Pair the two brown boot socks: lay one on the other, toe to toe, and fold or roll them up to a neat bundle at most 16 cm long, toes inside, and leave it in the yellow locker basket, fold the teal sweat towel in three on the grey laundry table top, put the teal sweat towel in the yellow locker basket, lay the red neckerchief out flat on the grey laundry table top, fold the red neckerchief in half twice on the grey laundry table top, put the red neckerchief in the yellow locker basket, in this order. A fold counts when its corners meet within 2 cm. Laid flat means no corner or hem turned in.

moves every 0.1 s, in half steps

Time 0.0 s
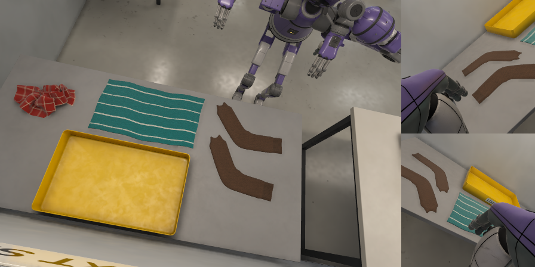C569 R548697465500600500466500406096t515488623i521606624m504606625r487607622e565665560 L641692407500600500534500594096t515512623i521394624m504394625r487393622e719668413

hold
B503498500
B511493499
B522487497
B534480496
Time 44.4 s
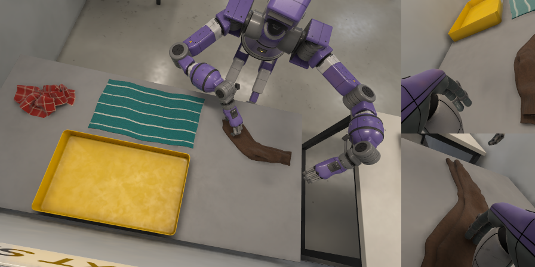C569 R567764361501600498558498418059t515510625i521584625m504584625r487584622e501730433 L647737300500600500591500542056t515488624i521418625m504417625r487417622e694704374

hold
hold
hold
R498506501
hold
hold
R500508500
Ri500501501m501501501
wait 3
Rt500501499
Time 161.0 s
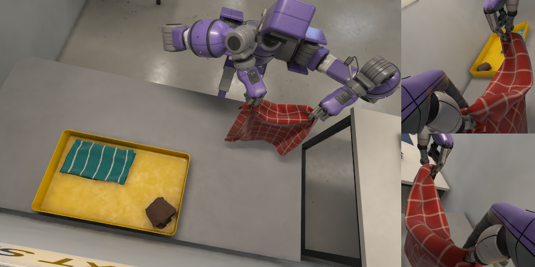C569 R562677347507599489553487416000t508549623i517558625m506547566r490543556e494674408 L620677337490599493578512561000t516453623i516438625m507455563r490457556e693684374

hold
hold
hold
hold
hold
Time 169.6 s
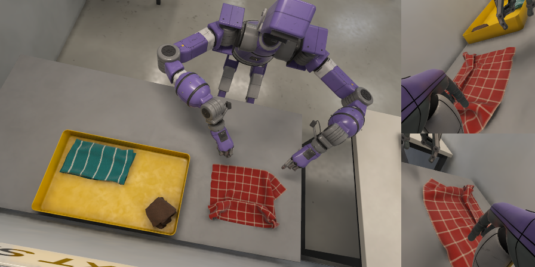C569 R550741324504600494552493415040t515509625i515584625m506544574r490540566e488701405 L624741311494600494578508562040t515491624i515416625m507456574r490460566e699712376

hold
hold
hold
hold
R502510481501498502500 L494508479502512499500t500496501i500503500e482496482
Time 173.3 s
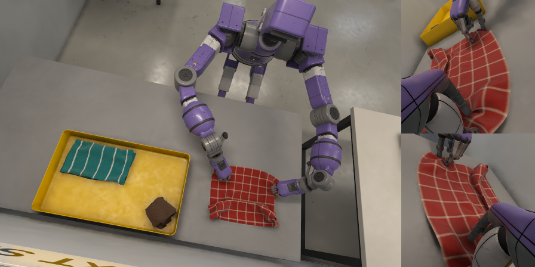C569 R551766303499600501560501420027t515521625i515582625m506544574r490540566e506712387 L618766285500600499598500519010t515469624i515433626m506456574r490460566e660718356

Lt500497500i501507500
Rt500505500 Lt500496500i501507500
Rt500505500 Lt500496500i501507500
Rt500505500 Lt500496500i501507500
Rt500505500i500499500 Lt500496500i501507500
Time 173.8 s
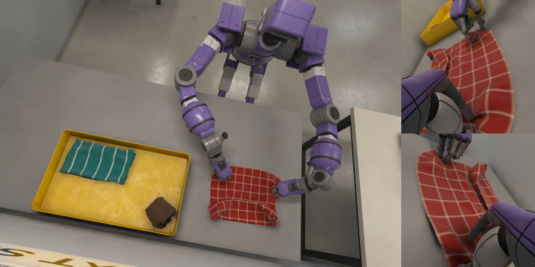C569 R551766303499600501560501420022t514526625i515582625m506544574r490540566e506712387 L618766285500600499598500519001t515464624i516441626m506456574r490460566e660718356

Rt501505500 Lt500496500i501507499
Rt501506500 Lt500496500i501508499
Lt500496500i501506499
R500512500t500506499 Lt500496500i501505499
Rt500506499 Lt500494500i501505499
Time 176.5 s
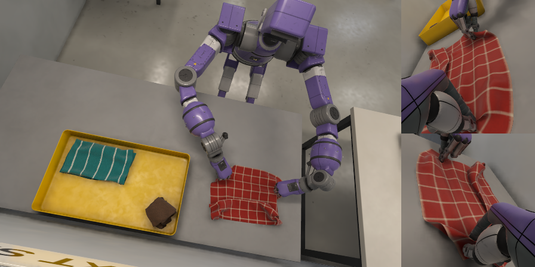C569 R552766302499600500561501420000t517557620i516570624m506544572r490540563e506712387 L618766285501600500598499519000t514458625i517450625m506455563r490457556e660717356

R496508502i502483496m500500497r500500497
R498508501i502482495m500500497r500500497
Rt501513494i502481495m500500497r500500497
R497506499m500500497r500501497
Rm500500497
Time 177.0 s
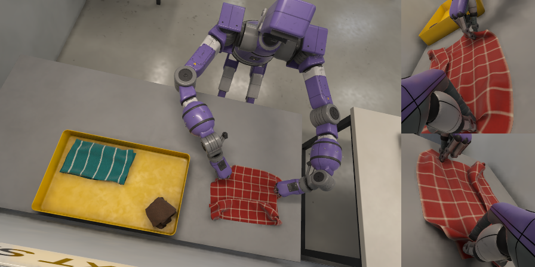C569 R551766303499600501561501420000t517558620i516572625m506545568r490540559e506712387 L618766285501600500598499519000t514458625i517450625m506455563r490457556e660717356

Ri502479494r500501498
Rm500500497r500501498
hold
Rr500501499
Rm500500498r500501500
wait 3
Rm501499498 L499502498
L501504497t503478491i503520490m500500501r500500501
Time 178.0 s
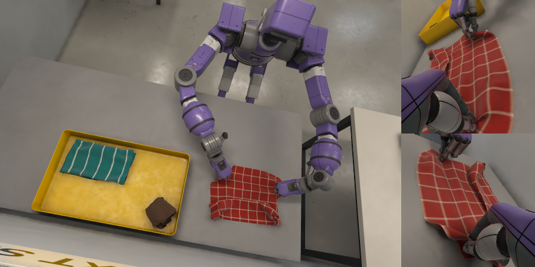C569 R552766303499600501561501421000t517559620i516572625m506547565r490543556e506712387 L618766285502600500598498519000t513457625i517450625m506455563r490457556e660717356

L502506499t502502499i499497500m500501505r500501505
Rm500499498 Lt502521501i498474501m500499507r500503507
L502504499t502527500i498471501m500501509r500502507
L502502499t501525500i498471500m500501507r500501506
L500502500t500521498i499473497
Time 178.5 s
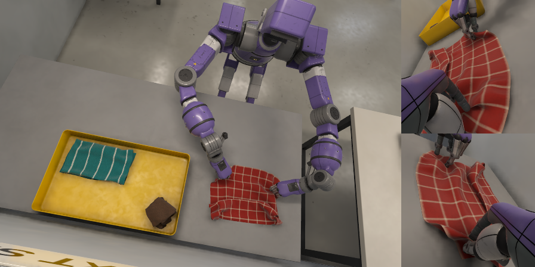C569 R552766303499600501561501421000t517559620i516572625m506546565r490543556e506712387 L618766285501600500598499519030t516484625i515421626m506457574r490460565e660717356

L500500500t500510499i500480496
Li500486497
L501496497i500500501
L499496498t500499500i500508503
L499496498i500510503
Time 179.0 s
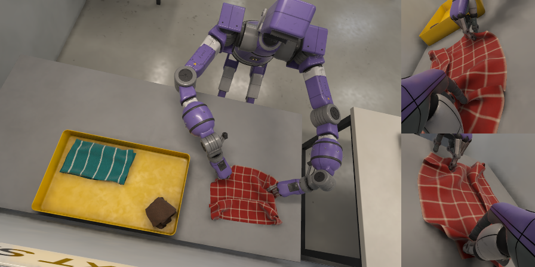C569 R551766302499600501561501421000t517559620i516572625m506546565r490543556e506712387 L618765285502600500598498519042t516491624i515411625m506457574r490460566e660717356

L500496500i500507501
L500496500
L502494499
L510480502
L519466506501500502500
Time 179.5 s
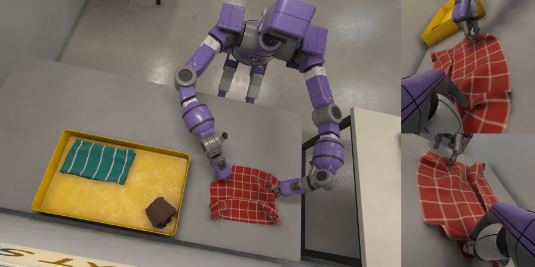C569 R551766302499600501561501421000t517559620i516572625m506546565r490543556e506712387 L620761285501600500598499519039t515491624i515416625m506457574r490460566e661716356

L523458506
L521460505
L513474504
L505492502
hold
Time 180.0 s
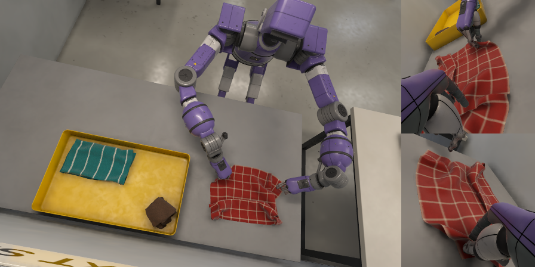C569 R551766302499600501561501421000t517559620i516572625m506546565r490543556e506712387 L623754286501600500598499519039t515491624i515416625m506457574r490460566e666713357

L499502498
hold
L500504500
L505516509
L507532519
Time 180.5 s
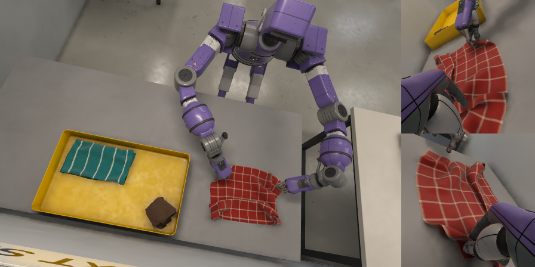C569 R551766302499600501561501421000t517559620i516572625m506546565r490543556e506712387 L624757288501600500598499519039t515491624i515416625m506457574r490460566e667714358

L504542516
L495544507
L489534501
L486520498
L482510496
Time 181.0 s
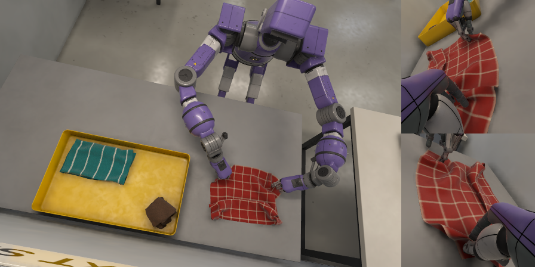C569 R551766302499600501561501421000t517559620i516572625m506546565r490543556e506712387 L622765289501600501598499519039t515491624i515416625m506457574r490460566e669720359

L478506496
L482508496
L487512496
L492510497
hold
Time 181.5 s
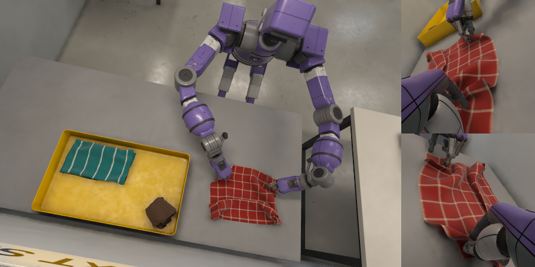C569 R551766302499600501561501421000t517559620i516572625m506546565r490543556e506712387 L618766288500600500598500519039t515491624i515417625m506457574r490460566e666720358

hold
Li500498500
hold
Li500497500
L500510500
L500510500500502500500t499500500
L500512500i500497501
L502512499t499500500
hold
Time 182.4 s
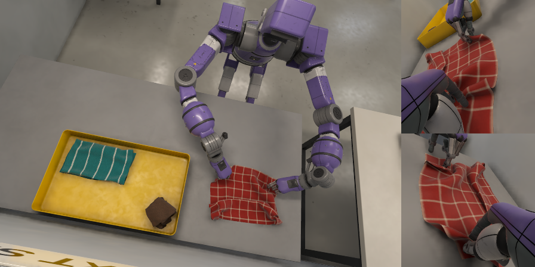C569 R551766303499600501561501420000t517559620i516572625m506546565r490543556e506712387 L618766288499600500598501518040t515491624i515415626m506457574r490460566e666720358

Li500498500
Lt499496500i500503500m500500499r500500499
Lt500490500i501509500m500500497r500500497
Lt500483499i501516499
Lt501475496i502524496m500500497r500500497
L503512501t501475495i502524495m500500497r500500497
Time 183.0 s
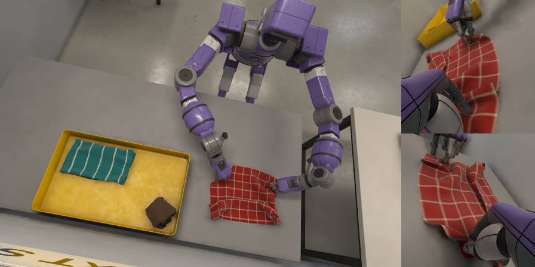C569 R551766302499600501561501420000t517559620i516572625m506546565r490543556e506712387 L618766288500600500598500518012t516473623i516434623m506457571r490460563e666720358

Lt502478495i502520495m500500497r500500497
Lt501485496i501513496m500500497r500500497
Lt501490497i501509497m500500497r500499497
L502508499t501490497i501509497m500500497
Lt501489497i502510497m500500497r500499498
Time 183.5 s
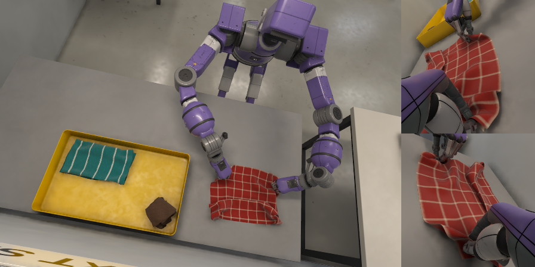C569 R551766303499600501561501421000t517559620i516572625m506546565r490543556e506712387 L618767288500600500598500518000t516460620i517445621m507456566r490459558e666721358

L502510499t501488497i502511497m500500497r500499498
Lt501487496i502513496m500499498
L500512500t501486495r500499499
Lt501485494i502515494m500499499r500499499
Lt501484494
Li502515494
L502512499
hold
L502512499t501483493i502516493
hold
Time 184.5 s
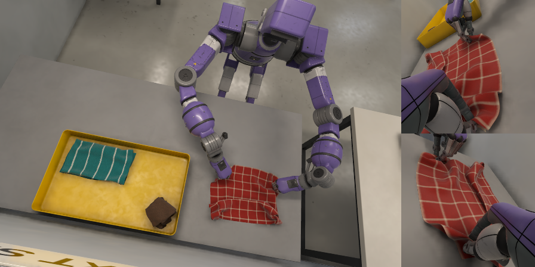C569 R551766303499600501561501420000t517559620i516572625m506546565r490543556e506712387 L618766288499600500598501518000t516460622i516446623m507455563r490457556e666721358

hold
hold
hold
hold
hold
L502510499
hold
L502512499
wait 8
L502506499499500507500t501485494i502514494
L504508500498500514500t500500499i500500499m500501503r500501503
L506508499499500512500t499521503i499480502m500501507r500501506
L504510500t499531503i498471502m500501510r500502509
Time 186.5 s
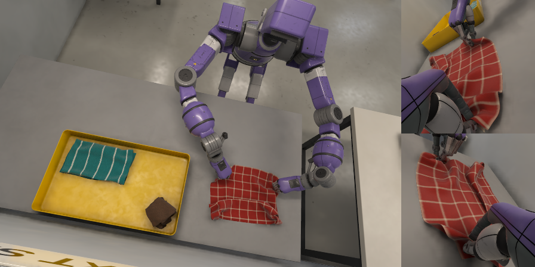C569 R551766303499600501561501420000t517559620i516572625m506546565r490543556e506712387 L618766288493600499598507518000t516461621i516442623m507456566r490458559e668722359

L504508500t500533503i499473502r500502507
L510512502t500533501i500487500m499500505
L514514502t499528499
L514514502500500500500t499524498m500500501
L513516500t500518498
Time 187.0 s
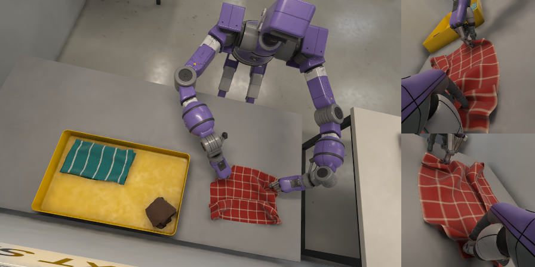C569 R551766303499600501561501420000t517559620i516572625m506546565r490543556e506712387 L619765289493600499598507518041t516492624i515416625m506457574r490460566e669722360

L512514501t500512499
L512514501t501506500
L512512501
L512512501t502499500
L512512501t502498500
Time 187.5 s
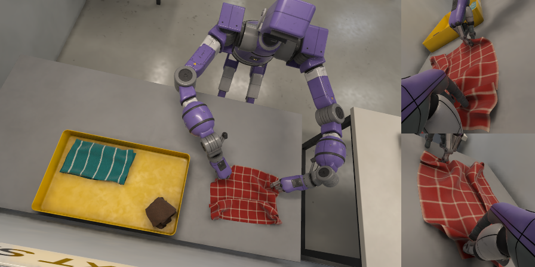C569 R551766303499600501561501420000t517558620i516572625m506546565r490543556e506712387 L621766289493600498598507518049t516501623i515416625m506457574r490460566e670722360

L512512501t502496500
L512512501t502496501
L510512502t502496501
L510512502t502496501
L510512502t501496500
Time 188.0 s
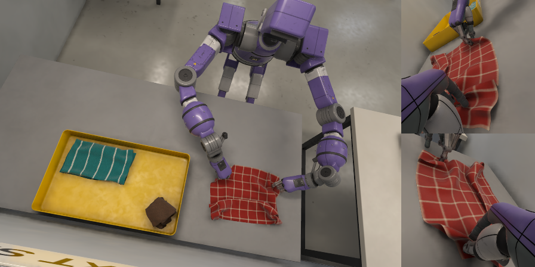C569 R551766303499600501561501420000t517558620i516572625m506546565r490543556e506712387 L623765289493600498598507518043t516494624i515416625m506457574r490460566e671722360

L510512502t501497500
L508512503t501498500
L508510503t500499500
L508510503
L507508501t500501500
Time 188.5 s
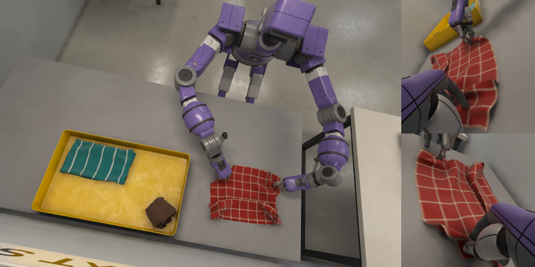C569 R551766303499600501561501420000t517558620i516572625m506546565r490543556e506712387 L625766290493600498598507518036t516487623i515416625m506457574r490460566e673723361

L506494499502500499500t500502501
L503474496501498497500
L493448495502496495500t499502501
L486436494502494490500t499502500
L478452500502488490500t499501500
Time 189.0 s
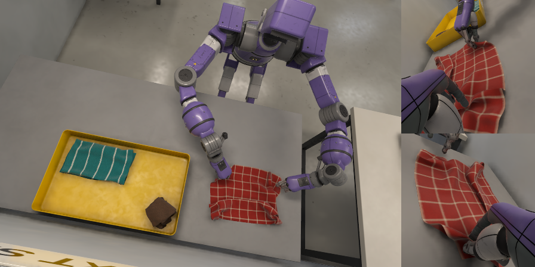C569 R551766302499600501561501420000t517558620i516572625m506546565r490543556e506712387 L624756289497600500598503521038t515490624i515416625m506457574r490460566e672718360

L473476505501486493500
L484494504501490497500
L494498501
hold
hold
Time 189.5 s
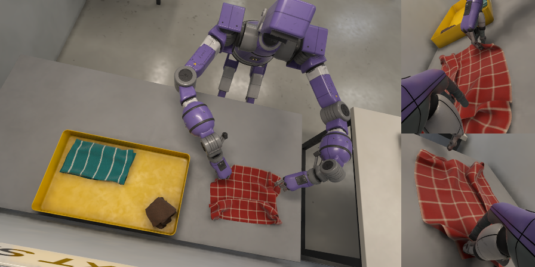C569 R551766302499600501561501420000t517558620i516572625m506546565r490543556e506712387 L621753290500600500596500528039t515490624i515416625m506457574r490460566e672717360

L496506500499498507500
L493512499496496515500
L489520501491492527500e539530523
L485528501488490533500
L489538501491492527500
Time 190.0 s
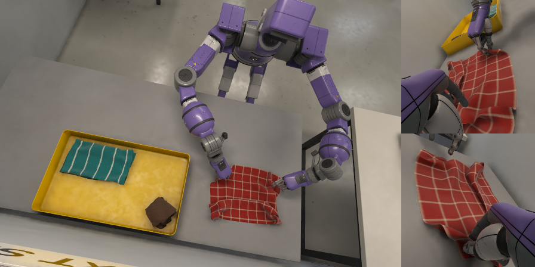C569 R551766302499600501561501420000t517558620i516572625m506546565r490543556e506712387 L618757290484598494593517532039t515490624i515416625m506457574r490460566e679723364

L494542501496496513500
L496536500498498505500
L499522498
L500512500
hold
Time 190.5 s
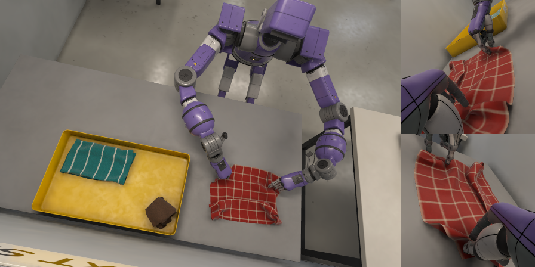C569 R551766302499600501561501420000t517558620i516572625m506546565r490543556e506712387 L617764290478597492591524533039t515490624i515416625m506457574r490460566e680728366

hold
Lt501501500
L502504499
L511506504t501501501
L521506510
L527506513t500503501
L530508514
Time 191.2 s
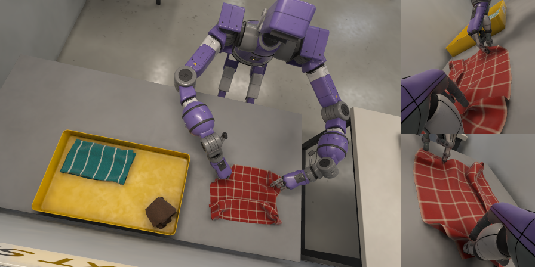C569 R551766302499600501561501420000t517558620i516572625m506546565r490543556e506712387 L620764291478597491591524533036t515488625i515416625m506457574r490460566e683728368

L530508514t500505500
L527508513t500506500
L516508510
L506508504t501506499
Lt501507499
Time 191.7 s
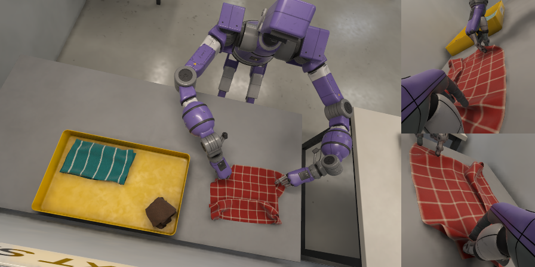C569 R551766302499600501561501420000t517558620i516572625m506546565r490543556e506712387 L625764294478597491591524533038t515489625i515416625m506457574r490460566e687728370

Lt501507500
hold
hold
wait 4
L500510500502500499500
L499514498504500491500
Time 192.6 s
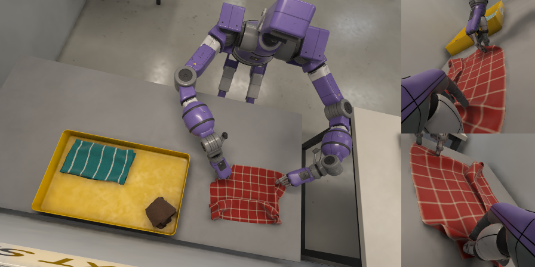C569 R551766302499600501561501420000t517558620i516572625m506546565r490543556e506712387 L625763294478597492591523534040t515491624i515416625m506457574r490460566e687728370

L497518499509500482500
L495522498511502474500t501504500
L495524498511502472500
L497522499509500478500
L502520499506498486500
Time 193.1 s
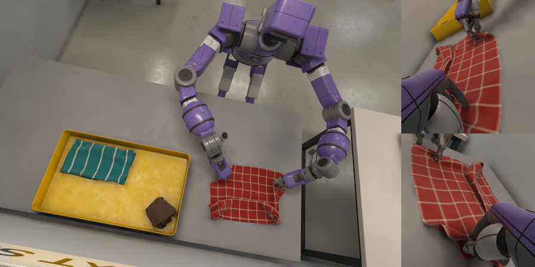C569 R551766302499600501561501420000t517558620i516572625m506546565r490543556e506712387 L624766294498600500594502534041t515492624i515416625m506457574r490460566e680724365

Lt501503500
Lt500502500
Lt500497500i500504500
Lt500492500i500509500m500500498r500499498
Lt500487500i500513500m500500497r500500497
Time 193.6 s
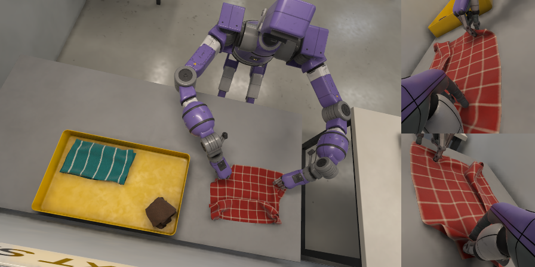C569 R551766302499600501561501420000t517558620i516572625m506546565r490543556e506712387 L624766294500600501594500534039t516492624i515419625m506457573r490460565e680723364

L503514501t500488500m500500497r500500497
L503514501501502497500m500500497r500500497
Lm500500497r500500497
Lm500500497
L503514501t500498500r500499499
Lr500499501
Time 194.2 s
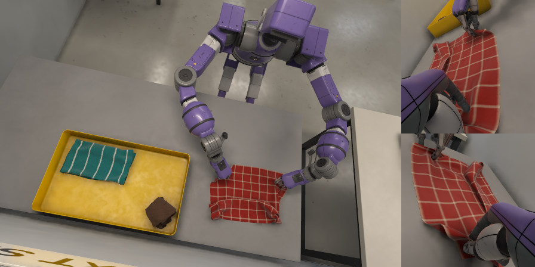C569 R551766302499600501561501420000t517558620i516572625m506546565r490543556e506712387 L624766294501600500594499534027t515483624i515426625m506457568r490459561e680723364

Lt500499500i500502500m500500501
Lm500500503r500500502
Lt500498500i500503500r500501502
Lt500490499i501511499r500500501
L503512501t501481496i502519496m500500498r500500499
Lt502476494i503524493m500500497r500500497
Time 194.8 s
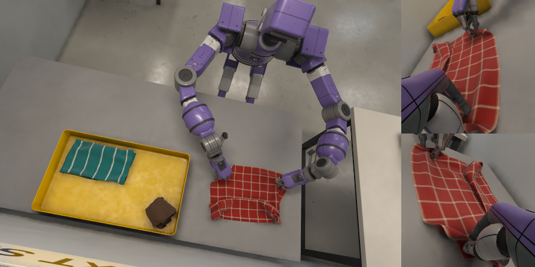C569 R551766302499600501561501420000t517558620i516572625m506546565r490543556e506712387 L624766294501600500594499534008t516470622i516436624m506457569r490459562e680723364

Lt502480494i503522493m500500497r500500497
L504510500t501487497i502514496m500500497r500500497
L502508499502500499500m500500497r500499497
L502510499t501490497i502511496m500500497
Lt501488496i502513495m500499498r500499498
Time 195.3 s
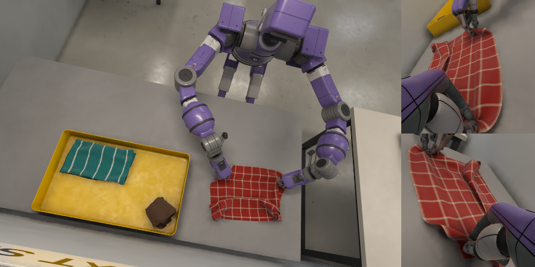C569 R551766302499600501561501420000t517558620i516572625m506546565r490543556e506712387 L624767294501600501594499534000t517461621i517446622m507456564r490458557e679724364

Lm500499498r500499499
Lt500487496i502514495
Li503515494m500499499r500499499
L502514499t501486495
Lt501485494i502516493
L501514502
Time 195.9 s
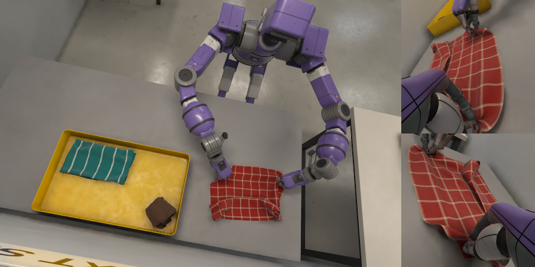C569 R551766303499600501561501420000t517558620i516572625m506546565r490543556e506712387 L624766294500600501594499534000t517462622i519447623m507455563r490457556e679724364

Lt500484494
L503512501i502516493
Lt501483494
hold
Li503517493
hold
Lt502482493
Lt501481492i502518491
hold
hold
hold
Lt501480492
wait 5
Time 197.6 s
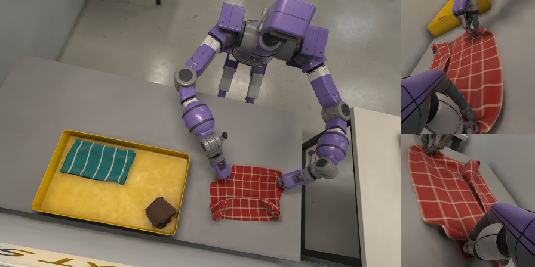C569 R551766302499600501561501420000t517558620i516572625m506546565r490543556e506712387 L624766294500600501594499534000t517462623i519448624m507455563r490457556e679724364

R500484500 L501490502
R498456501500500500500 L498462501
R498416501496502497500 L495418498498496501500
R498392501496504496500 L490390498496492504500
R494382501492504493500e487446509 L488380495494484510500
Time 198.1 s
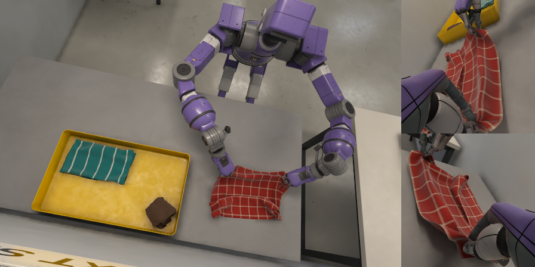C569 R551747302501600498559498419000t517558620i516572625m506546565r490543556e504706388 L623748293499600499593501538000t517462623i519448624m507455563r490457556e680718363

R493380499488506490500 L484380490494478514500
R490380498486508489500 L480378488491472518500e513456503
R489382496483510488500 L479382486489468519500
R488382486479514486500 L481382476486468521500
R487386475477516485500 L485386465484472522500
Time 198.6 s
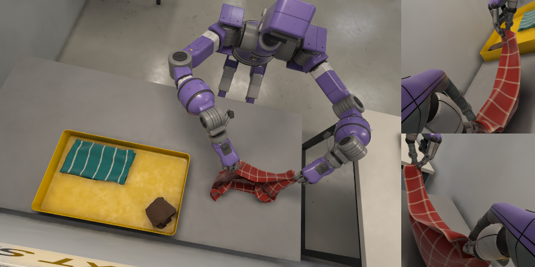C569 R549716300511598481550478416000t517558620i516572625m506546565r490543556e500695392 L617716288484598487578521560000t517462623i519448624m507455563r490457556e681707363

R488390459475518486500e508460503 L486392455480474523500
R490396449473520487500 L488398450480476522500
R490396445471522488500 L489396443478476522500
R488404441471524488500 L489402438475476522500
R486414429467526488500 L486414429472474521500
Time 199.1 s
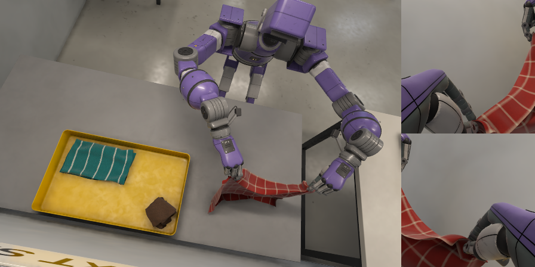C569 R546688285516588455529452417000t517558620i516572625m506546565r490543556e505686391 L614689273470588463556547568000t516462623i519448624m507455563r490457556e674698360

R486428415461528490500 L484428416469472523500e457476486
R485460400460528491500 L483460401464472523500
R482490395461528493500e564516463 L482490395463472521500
R486510411466522495500t501513493e561520465 L483512410470478515500
R490512436474516497500i502479494m500499498 L486514437478484509500
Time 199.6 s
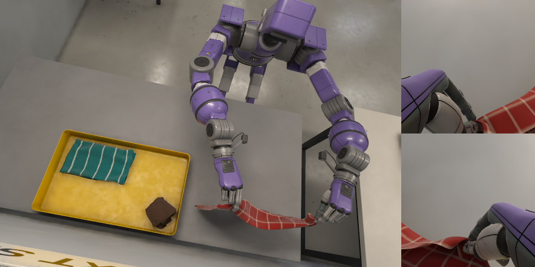C569 R541680260509568427508427432000t517558620i516571625m506546565r490543556e520687382 L609681247467568435531573561000t516462623i519448624m507455563r490457556e660697356

R494508467 L495510469487490505500
R499504489494504501500 L499504489
hold
hold
hold
